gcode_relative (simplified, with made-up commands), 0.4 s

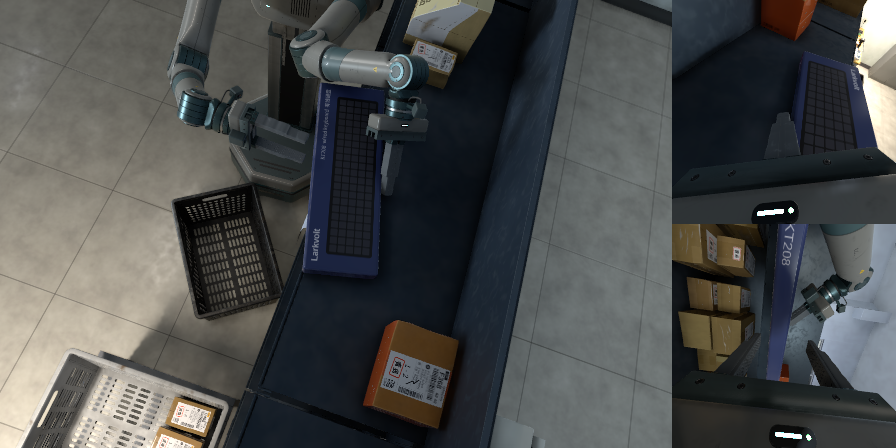R 768 187 1586, 11 99 0, 0 0 100, 85. L 812 400 1582, 74 12 -66, 41 -86 30, 0. Camera 1324 258 2612, -36 4 -93, -22 97 13

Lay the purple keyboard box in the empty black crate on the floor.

T1 G91 G1 X2.3 Y-0.6 Z-1.7 A0.0 B0.0 C-0.5 S85.0
T2 G91 G1 X-30.1 Y-1.1 Z29.4 A2.4 B0.6 C0.1 S0.0
